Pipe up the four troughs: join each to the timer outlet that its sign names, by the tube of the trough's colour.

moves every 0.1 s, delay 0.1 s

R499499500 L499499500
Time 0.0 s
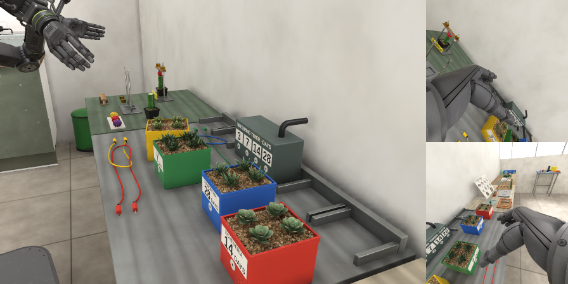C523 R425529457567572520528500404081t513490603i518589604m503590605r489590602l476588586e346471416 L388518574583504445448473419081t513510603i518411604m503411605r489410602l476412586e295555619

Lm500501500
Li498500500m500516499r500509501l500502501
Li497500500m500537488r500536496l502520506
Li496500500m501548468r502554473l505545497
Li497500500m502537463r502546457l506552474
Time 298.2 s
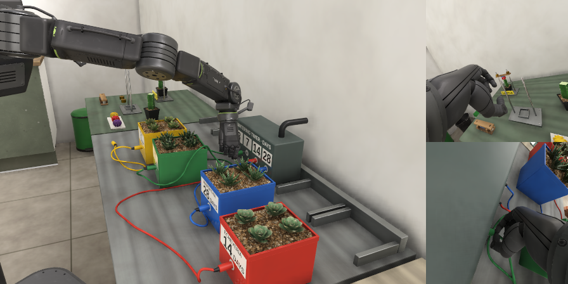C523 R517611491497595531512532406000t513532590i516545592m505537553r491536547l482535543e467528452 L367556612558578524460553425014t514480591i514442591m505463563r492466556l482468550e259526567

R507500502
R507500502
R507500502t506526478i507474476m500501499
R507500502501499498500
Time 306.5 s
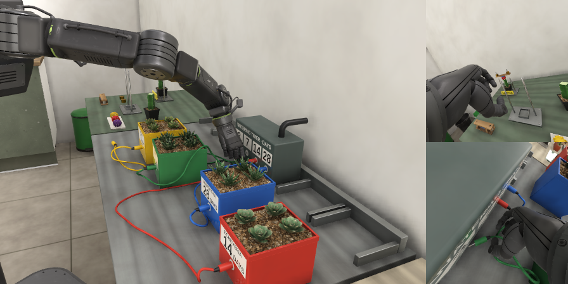C523 R520611493510593536541530414010t513524591i516556591m505537562r492534555l482533549e468526444 L367556613558578524460553425014t514480591i514442591m505463563r492466556l482468550e259526567

R499502502491487495500t501500500i499500500e501498512
R499501502491487495500i498499500
R499501502491487494500i499499500
R499501502492487494500
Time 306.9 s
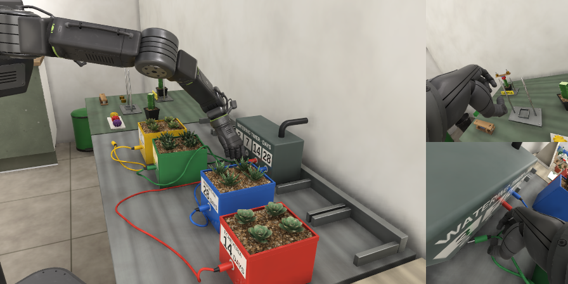C523 R520612494510596527556517419011t514523591i515556591m505537562r492534555l482533549e468525447 L367556613558578524460553425014t514480591i514442591m505463563r492466556l482468550e259527567

R499502501492487493500
R499503501493488493500
R499505501494489494500
R500508502495491495500e498509504
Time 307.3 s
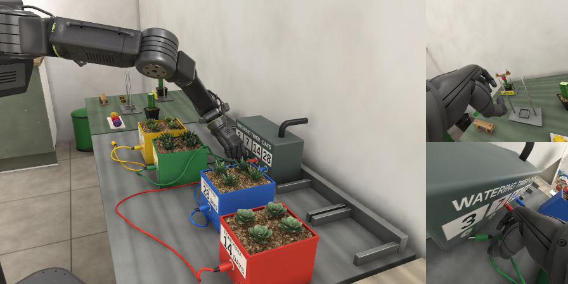C523 R520613494515597520568505427010t514523591i515555591m505537562r492534555l482533549e468525449 L367556613558578524460553425014t514480591i514442591m505463563r492466556l482468550e259527567

R501512501e498514506
R501514500
R501512500
R501507500
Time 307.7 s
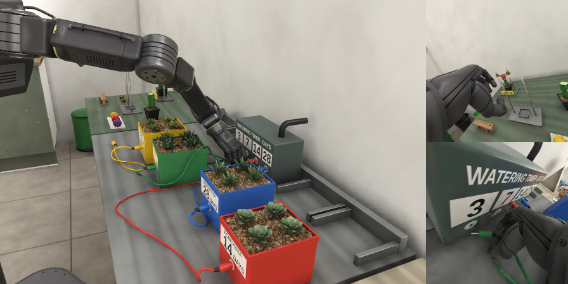C523 R521618495517597518573500432010t514523591i515555591m505537562r492534555l482533549e467529450 L367556613558578524460553425014t514480591i514442591m505463563r492466556l482468550e259527567

hold
hold
R499499499
hold
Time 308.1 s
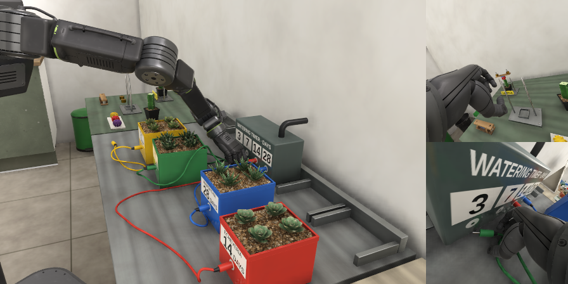C523 R521619495517597518573500432010t514523591i515555591m505537562r492534555l482533549e467530451 L367556613558578524460553425014t514480591i514442591m505463563r492466556l482468550e259527567

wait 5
R500499498t500505500i500495500
hold
hold
R499499500i501495500
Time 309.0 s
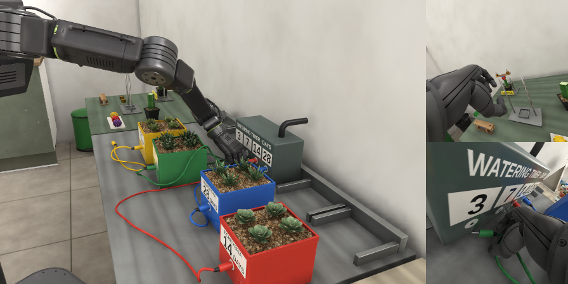C523 R521619494517597518573500432006t514526591i515552592m505537562r492534555l482533549e467530451 L367556613558578524460553425014t514480591i514442591m505463563r492466556l482468550e259527567

Ri501495500
Rt501501500i501495500
Rt500503500i500495500
R499499499t501504500i499500500
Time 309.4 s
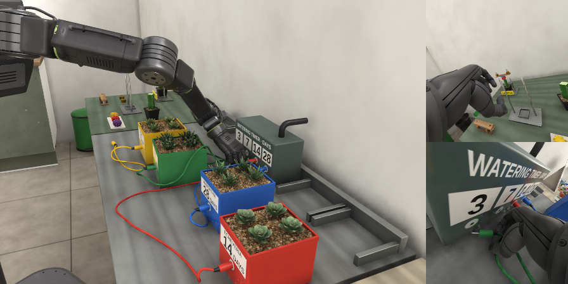C523 R521619495517597518573500432001t514528591i516547592m505537562r492534555l482533549e467530451 L367556613558578524460553425014t514480591i514442591m505463563r492466556l482468550e259527567

Rt500502499i500498499
Rt501507496i501493496m500500498r500500498l501500499
Rt501510494i502489494m500500497l501500498
Ri502489494r500500497
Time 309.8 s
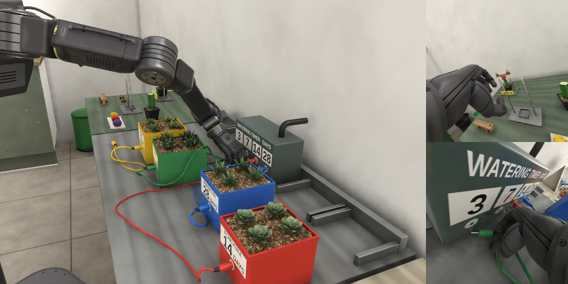C523 R521619494517597518573500432000t514529591i516546592m505537562r492534555l482533549e467530451 L367556613558578524460553425014t514480591i514442591m505463563r492466556l482468550e259527567

Rt502510494m500500497l500500498
Rr500500498l500500498
Rm500500497r500500498
Rr500500498l500500498
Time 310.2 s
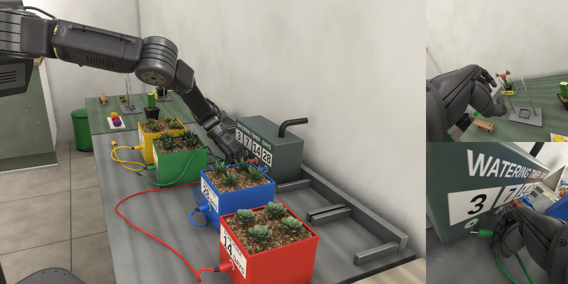C523 R521619494517597518573500432000t514530590i517544591m505537558r492534552l482533547e467530451 L367556613558578524460553425014t514480591i514442591m505463563r492466556l482468550e259527567

hold
Rt502511495m500500498r500500498l500501498
hold
hold
R498496499i501490494m500501498r500501498l500501499
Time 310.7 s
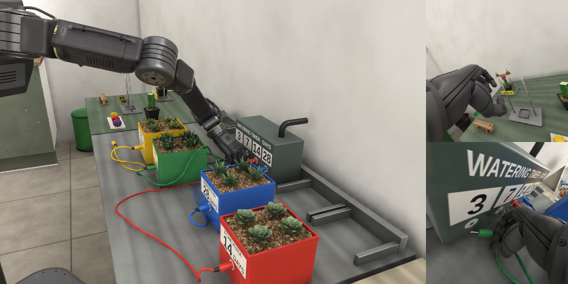C523 R521619494517597518573500432000t514530590i517544591m505537555r492534549l482534544e467530451 L367556613558578524460553425014t514480591i514442591m505463563r492466556l482468550e259527567

R495493499
R491488503501500500500
R487484509502501500500
R484482519504501499500
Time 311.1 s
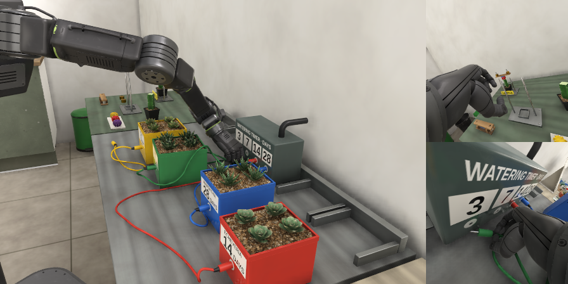C523 R520617495517597518573500432000t514530591i516544592m505538553r492534548l482535543e467529449 L367556613558578524460553425014t514480591i514442591m505463563r492466556l482468550e259527567

R481482528505501499500r500501499
R480486536504497499500
R480490541503494499500
R481494543501490498500e498500528
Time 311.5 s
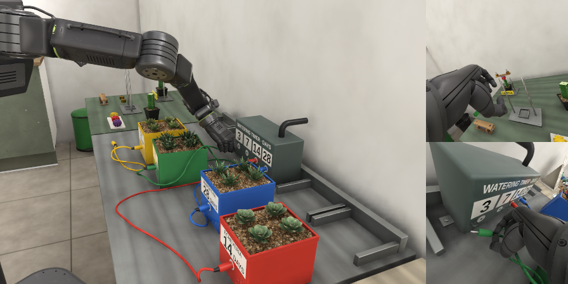C523 R514611503518596523573503431000t514530591i516544592m505538553r492535547l482535543e468527451 L367556613558578524460553425014t514480591i514442591m505463563r492466556l482468550e259527567

R482497545501489497500
R482498545500488497500
R482499544500489498500
R482503543499492499500
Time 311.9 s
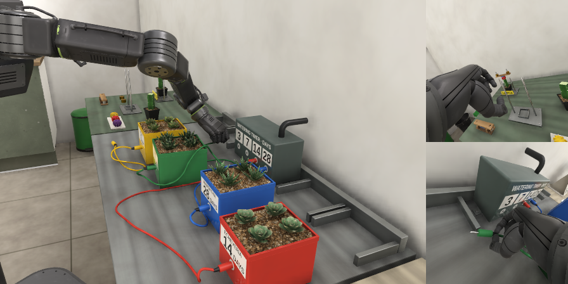C523 R507610519517595526581501441000t514530591i516544592m505538553r492535547l482535543e466527460 L367556613558578524460553425014t514480591i514442591m505463563r492466556l482468550e259527567

R483508541497496501500
R485513537496500502500
R488515531496503503500e479516543
R491516522497503502500e480515535
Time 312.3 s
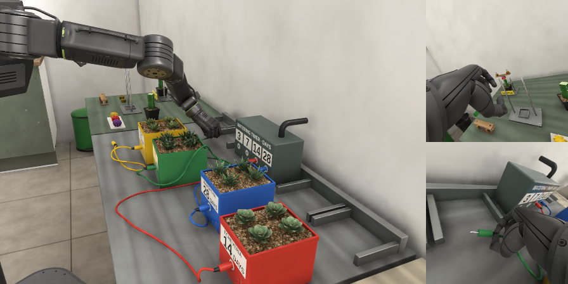C523 R501612534515596524584500446000t514530591i516544592m505538553r492535547l482535543e462531473 L367556613558578524460553425014t514480591i514442591m505463563r492466556l482468550e259527567

R495514515498502502500
R497511508
R499507504
hold
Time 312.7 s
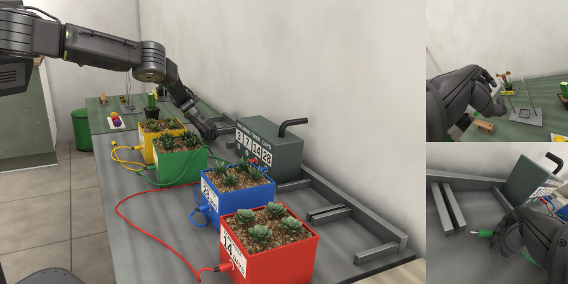C523 R499618541513597520583500444000t514530591i516544592m505538553r492535547l482535543e456536483 L367556613558578524460553425014t514480591i514442591m505463563r492466556l482468550e259526567

hold
hold
Rr499501500
Rt502507496i501495496m500500502r500500501l500500501
Rt501499499i499504499m500500505r500499503l501499503
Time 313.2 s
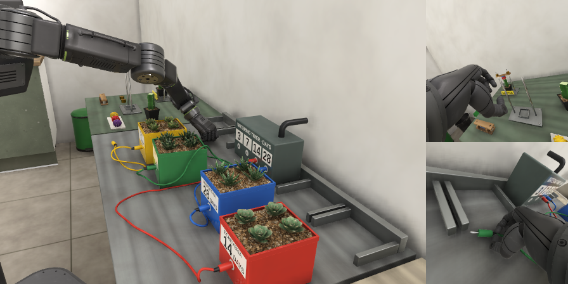C523 R499619541513597520583500444000t514530591i516544592m505538553r492536547l482535543e455537483 L367556613558578524460553425014t514480591i514442591m505463563r492466556l482468550e259526567

R499498499t500493501i498511500m500499509r500498507l500499504
R499496499500497500500t500492501i498512500m500499507r500499505l500499503
R499493499500494500500t500493501
R500491499500489499500t500497499i499503500m500500502r500500502l500500501
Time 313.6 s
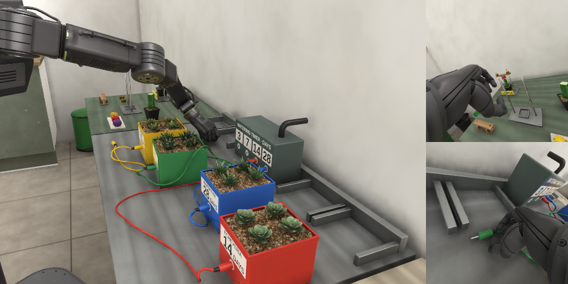C523 R499618541513597520584500446009t514524591i515555591m505537561r492534553l482534547e455536483 L367556613558578524460553425014t514480591i514442591m505463563r492466556l482468550e259526567

R500491499501486499500t500500499l500500501
R500494499501483500500i500499500r500500502l500500501
R500496499501481500500l501499502
R501498500501479500500r500500501l501499502
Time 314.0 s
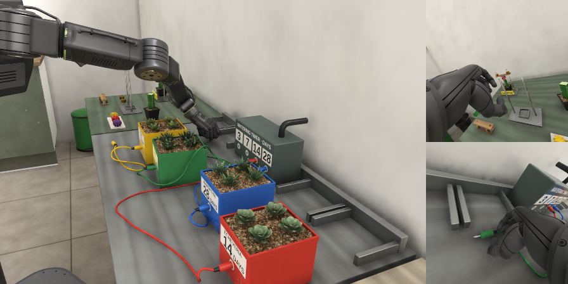C523 R499616542510597523592500461011t514523590i514556591m505537562r492534555l482534548e459533478 L367556613558578524460553425014t514480591i514442591m505463563r492466556l482468550e259526567

R501498500501479500500e508493487
R500498500501481500500
R500498499501485500500
R500498499500489500500
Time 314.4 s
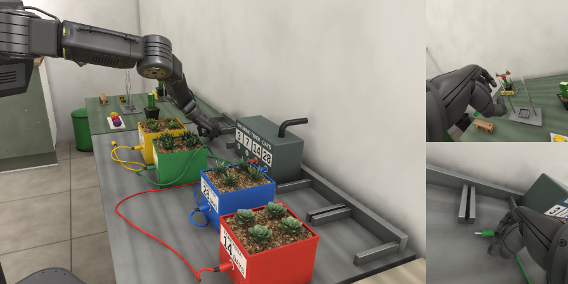C523 R499615542504597525599500484010t514523590i514556591m505537562r492534555l482533550e462531473 L367556613558578524460553425014t514480591i514442591m505463563r492466556l482468550e259527567

R500499499500492500500
hold
hold
hold
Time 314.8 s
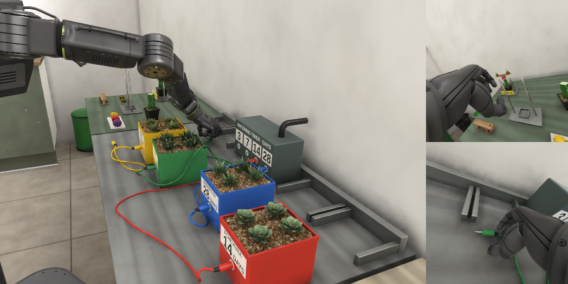C523 R499615542502597526600500493010t514523590i514556591m505537562r492534555l482533550e463530471 L367556613558578524460553425014t514480591i514442591m505463563r492466556l482468550e259527567

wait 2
R500499499501497500500
R501499498502494500500
R501499498502491500500
R501499498503490500500
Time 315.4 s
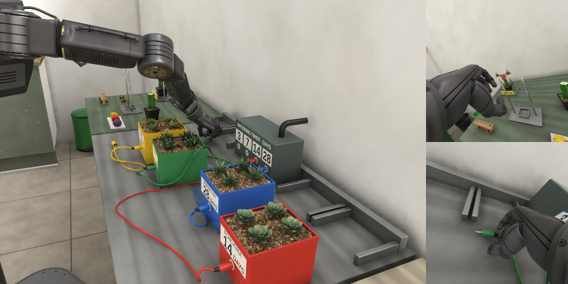C523 R499615542501596527600500498010t514523590i514556591m505537562r492534555l482533550e463530470 L367556613558578524460553425014t514480591i514442591m505463563r492466556l482468550e259527567

R502498498503489500500
R502498498503489500500
R502498498503489500500
R501498498503489500500
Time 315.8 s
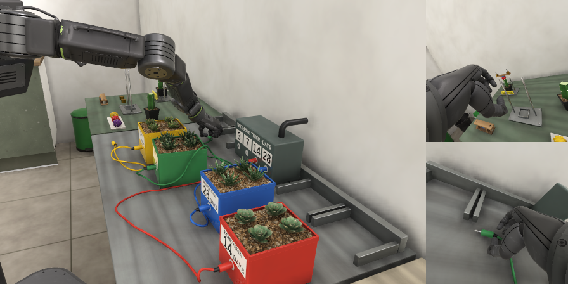C523 R500615542497595530599500511010t514523590i514556591m505537562r492534555l482533550e465530466 L367556613558578524460553425014t514480591i514442591m505463563r492466556l482468550e259527567

R501498498503489500500e502497494
R501498498503489501500
R501498498503489501500
R502498498503489501500
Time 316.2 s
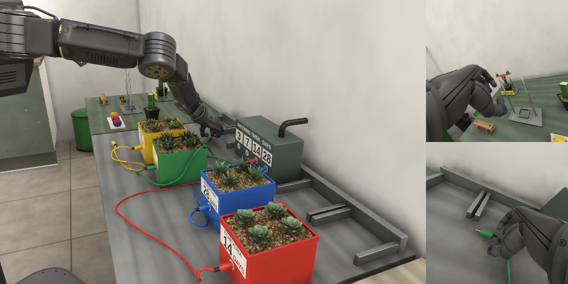C523 R500614542492594532597500524010t514523590i514556591m505537562r492534555l482533550e466529463 L367556613558578524460553425014t514480591i514442591m505463563r492466556l482468550e259527567

R502498498503489501500
R502498498502489501500
R502501498502490501500
R501505498502491500500
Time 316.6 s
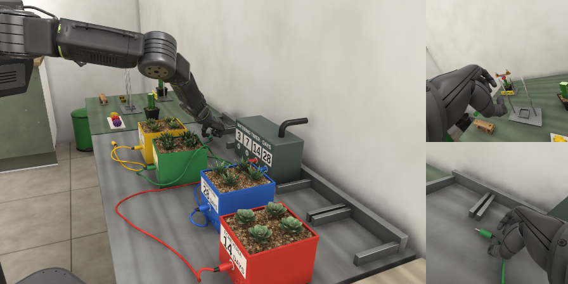C523 R501614541487593533593500537010t514523590i514556591m505537562r492534555l482533550e466528461 L367556613558578524460553425014t514480591i514442591m505463563r492466556l482468550e259527567

R501510498502494500500
R499513499
R500511499
R499508499
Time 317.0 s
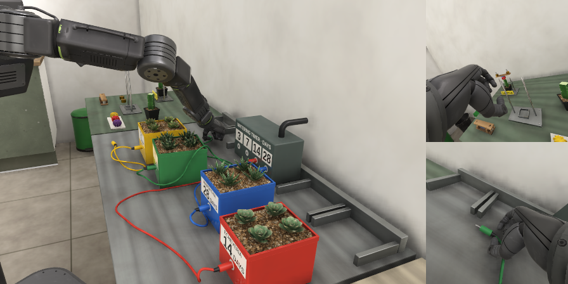C523 R501617541484593534590500543010t514523590i514556591m505537562r492534555l482533550e466530461 L367556613558578524460553425014t514480591i514442591m505463563r492466556l482468550e259527567

hold
R499501499
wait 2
Rt501504500i501495500
hold
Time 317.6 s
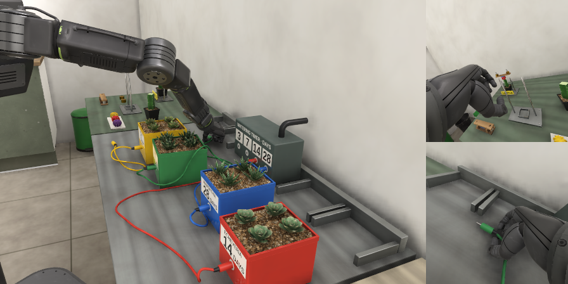C523 R501619541484593534590500543010t514523590i514556591m505537562r492534555l482533550e465532461 L367556613558578524460553425014t514480591i514442591m505463563r492466556l482468550e259527567

hold
Rt500502500i500495500
Rt500502500
Ri500495500
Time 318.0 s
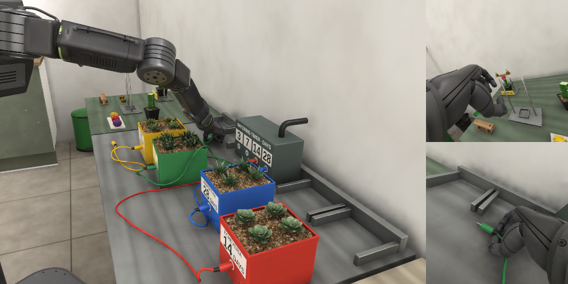C523 R501619541484593534590500543004t515527590i515551591m505537562r492534555l482533550e465532461 L367556613558578524460553425014t514480591i514442591m505463563r492466556l482468550e259527567

Rt500502500i501495500
Rt500503500i501495500
Rt500504500i500501500
Rt500505500
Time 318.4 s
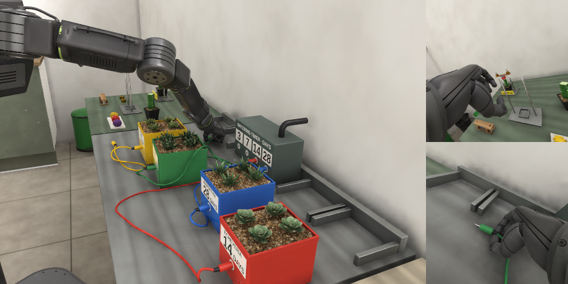C523 R501619541484593534590500543000t515528591i516546592m506537562r492534555l482533550e465532461 L367556613558578524460553425014t514480591i514442591m505463563r492466556l482468550e259527567

Rt500502499i500496498
Rt501505497i502491496m500500498r500500498l500500498
Rt502508494i503487493m500500497
Ri502488493r500500497
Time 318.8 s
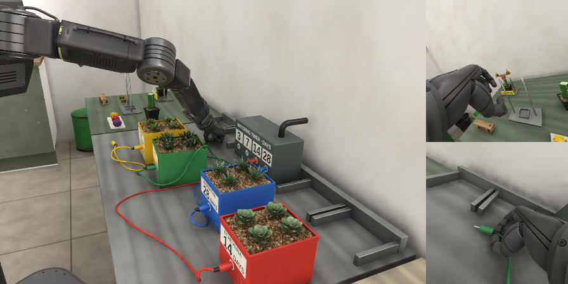C523 R501619541484593534590500543000t514530590i516546592m506537562r492534555l482533550e465532461 L367556613558578524460553425014t514480591i514442591m505463563r492466556l482468550e259527567

Rt501509495m500500497l501500498
Ri502490494m500500497r500500498
Rr500500498l501501498
Rm500500497r500500498l500500498
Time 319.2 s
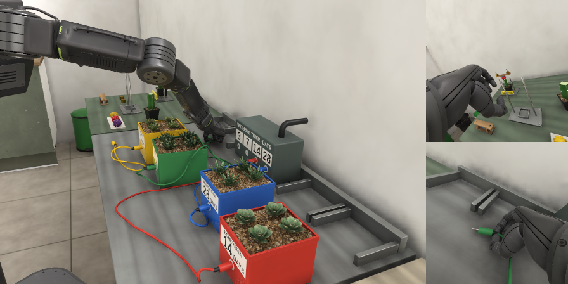C523 R501619541484593534590500543000t515530590i516544592m506537559r492534552l483533547e465532461 L367556613558578524460553425014t514480591i514442591m505463563r492466556l482468550e259527567

Rr500500498
Rm500500497r500500498l500500498
Rr500500498
Rm500500498
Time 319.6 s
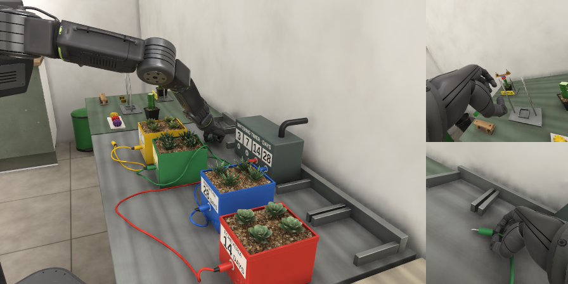C523 R501619541484593534590500543000t515530590i516544592m506537555r492534549l482533544e465532461 L367556613558578524460553425014t514480591i514442591m505463563r492466556l482468550e259527567

Rt501508496i501492495
Rt500503499i500499498m500500503r500500502l500500502
Rt500497500i499506499m500499506r500501504l500500505
Rt500495501i498509500m500499507r500500504
Rt500494501i498509500m500500505
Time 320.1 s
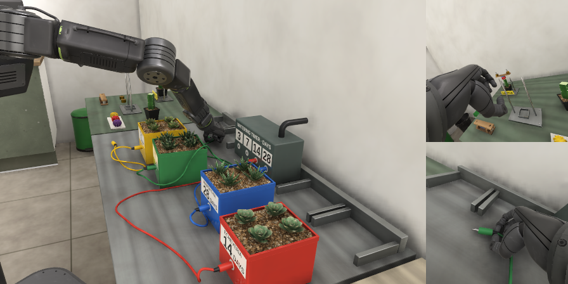C523 R501619541484593534590500543000t515530590i517546591m506537557r492534551l482533546e465532461 L367556613558578524460553425014t514480591i514442591m505463563r492466556l482468550e259527567

Rt500496501i498505501m500501503r500500502
Rt500499500i499502500l500500501
Rr500500502
Ri500499500l500500501
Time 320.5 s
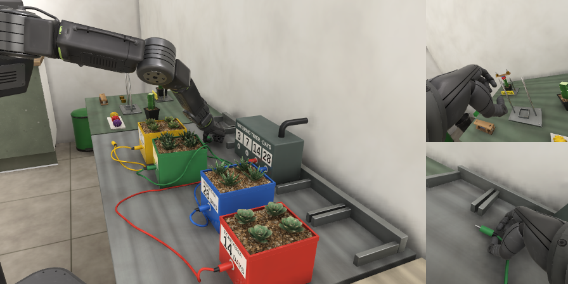C523 R501619541484593534590500543008t515525590i515554592m506537562r492534554l482533549e465532461 L367556613558578524460553425014t514480591i514442591m505463563r492466556l482468550e259527567

R499499499500499500500
R498498500500497500500
R498498500500494500500
R498499500500492500500
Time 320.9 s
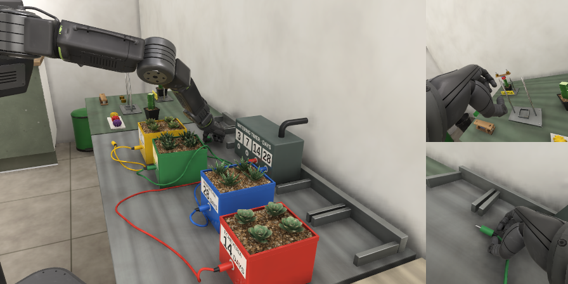C523 R501619541484593534589500545008t515525590i515554592m506537562r492534555l482533550e465532461 L367556613558578524460553425014t514480591i514442591m505463563r492466556l482468550e259527567

R498500499500491500500
R498500499500493500500
hold
hold
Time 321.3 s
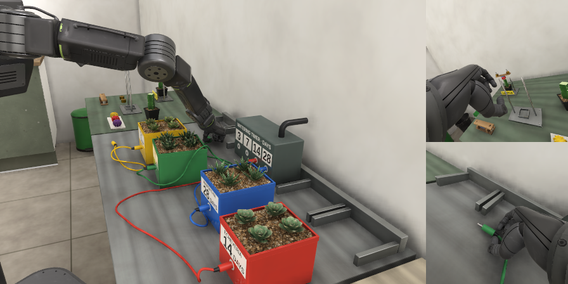C523 R501619541480593532585500553008t515525590i515554592m506537562r492534555l482533550e465530463 L367556613558578524460553425014t514480591i514442591m505463563r492466556l482468550e259527567

R499499499
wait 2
Rt500504500i501495500
R500499498
Ri501495500
Rt500502500i500495500
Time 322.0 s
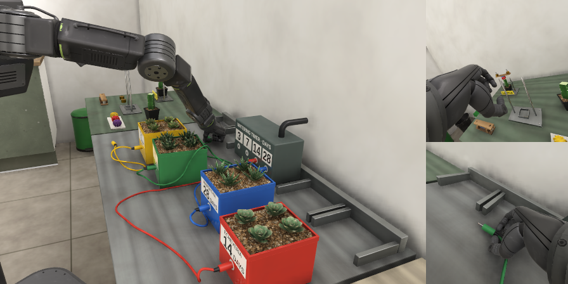C523 R500619541480593532585500553004t515527590i515550592m506537562r492534555l482533550e465530463 L367556613558578524460553425014t514480591i514442591m505463563r492466556l482468550e259527567

Ri500495500
Rt500502500i500499500
Rt500500499i500498499
Rt500505498i501494497m500500499r499500499l500500499
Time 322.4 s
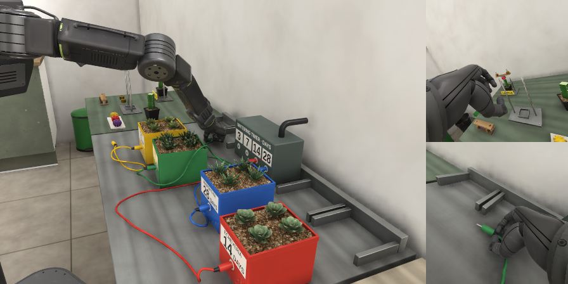C523 R501619541480593532585500553001t515529591i515547592m506537562r492534555l482533550e465530463 L367556613558578524460553425014t514480591i514442591m505463563r492466556l482468550e259527567

Rt501508496i502491495m500500497r500500497l500500498
Rt501509496i502491495
Ri502491495m500500497l501500498
Rt501509496m500500497r500500498l501501498
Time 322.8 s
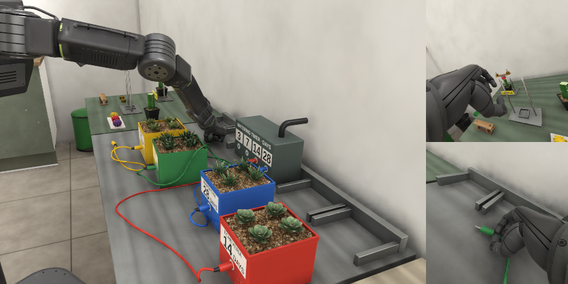C523 R501619541480593532585500553000t514530590i517545592m506537560r492534553l482533548e465530463 L367556613558578524460553425014t514480591i514442591m505463563r492466556l482468550e259527567

Rr500500498
Rt502510495m500500497r500500498l500500498
Ri502491494r500500498l500500498
R499495499t503517490i504484489m500500498
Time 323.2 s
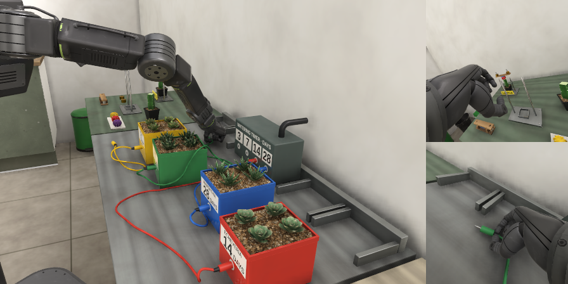C523 R501619541480593532585500553000t514530590i516544592m506537556r492534550l482534546e465530463 L367556613558578524460553425014t514480591i514442591m505463563r492466556l482468550e259527567

R499490498t505525482i506478480m500500498r499501498l500500498
R498484497500503501500t505527480i506477478l500501499
R497482496499508502500t505527479i506477478m500501498l500501499e503489489
R497482495499514503500r500501499l500501499e503495485
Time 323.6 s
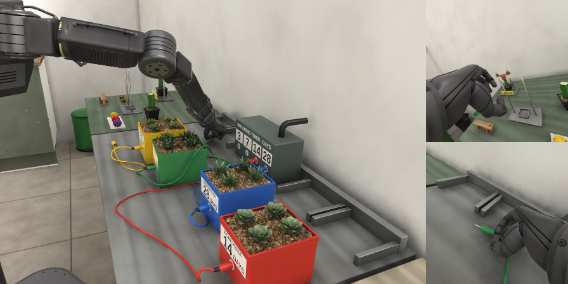C523 R501615541480593532586500552000t514531590i516544591m506537554r491534548l482534544e466528462 L367556613558578524460553425014t514480591i514442591m505463563r492466556l482468550e259527567

R497485494499518505500e502499485
R496488493499521506500i506476477r500501499e502501491
R496489493499522506500e501498494
R496489492499522505500e501497496
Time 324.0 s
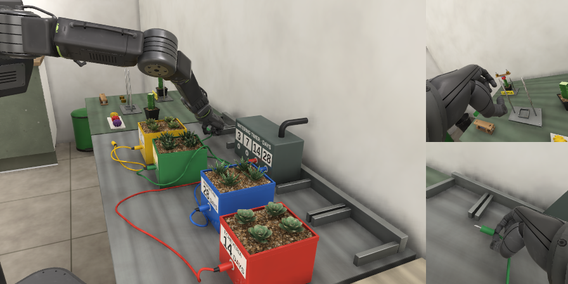C523 R500610539482592535595506532000t514531590i516544591m506538553r492535547l482535543e467526457 L367556613558578524460553425014t514480591i514442591m505463563r492466556l482468550e259526567

R497489492499522505500e501497498
R498489488500523505500e501495496
R500487484500523506500
R502485476499522505500
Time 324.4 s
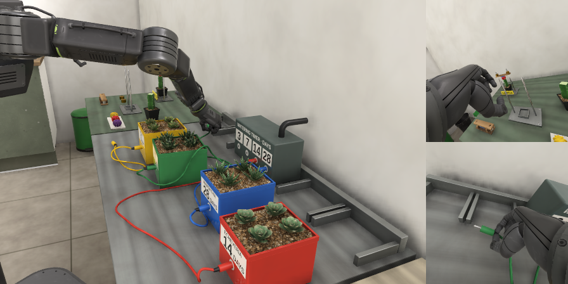C523 R499607536487591539599512504000t514531590i516544591m506538553r492535547l482535543e468525455 L367556613558578524460553425014t514480591i514442591m505463563r492466556l482468550e259527567

R505484469498522505500
R507483463498522505500
R508482460498522506500
R509482459498522506500
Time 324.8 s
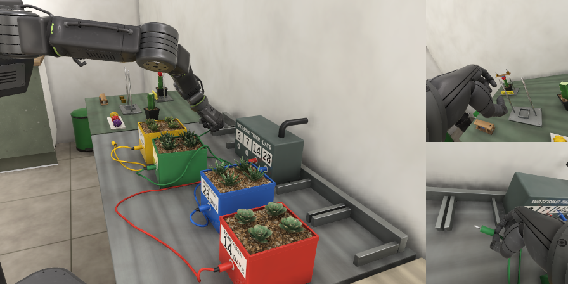C523 R501601525492591540596518477000t514531590i516544591m506538553r492535547l482535543e468522448 L367556613558578524460553425014t514480591i514442591m505463563r492466556l482468550e259526567

R509484459498522506500
R509490462498523506500
R509497465498523506500
R509505469498522506500e500499497
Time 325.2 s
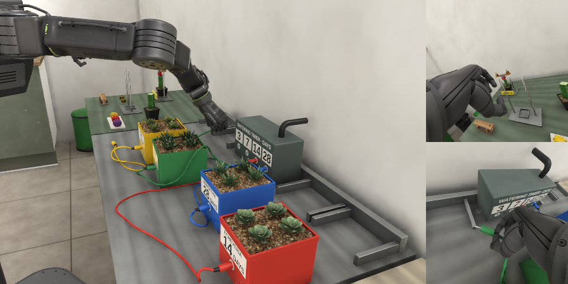C523 R505596512496592540584524452000t514531590i516544591m506538553r492535547l482535543e468520439 L367556613558578524460553425014t514480591i514442591m505463563r492466556l482468550e259527567

R509511473498522505500
R509515475498522505500
R508517476498522505500
R507515475499523505500
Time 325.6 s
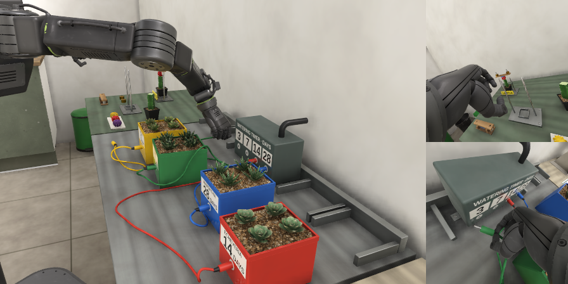C523 R509600502501592538567528431000t514531590i516544591m506538553r492535547l482535543e468520438 L367556613558578524460553425014t514480591i514442591m505463563r492466556l482468550e259526567

R506513475499523505500
R505510474499523505500e501501505
R503507475498522505500
R502506477498521504500
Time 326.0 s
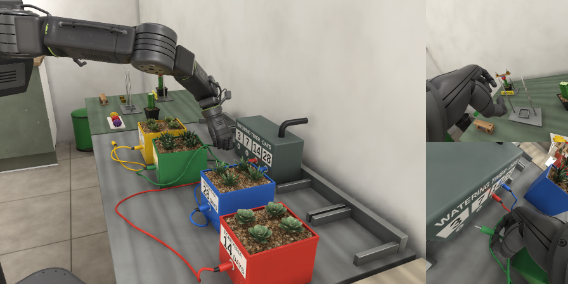C523 R511605493505593536543531415000t514531590i516544591m506538553r492535547l482535543e468522439 L367556613558578524460553425014t514480591i514442591m505463563r492466556l482468550e259526567

R501507480498518503500
R501510485499513502500
R501513491500508501500
R501511496
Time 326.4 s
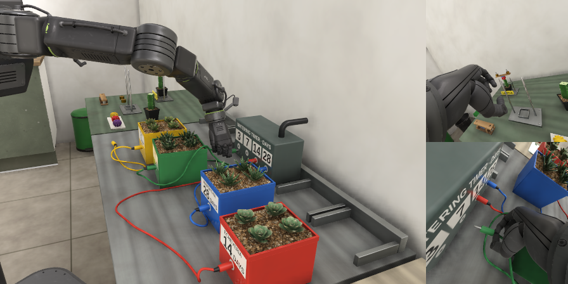C523 R512608487509594533524530408000t514531590i516544591m506538553r492535547l482535543e468522439 L367556613558578524460553425014t514480591i514442591m505463563r492466556l482468550e259526567

R500507499
R499502500499500500500
hold
R499500499
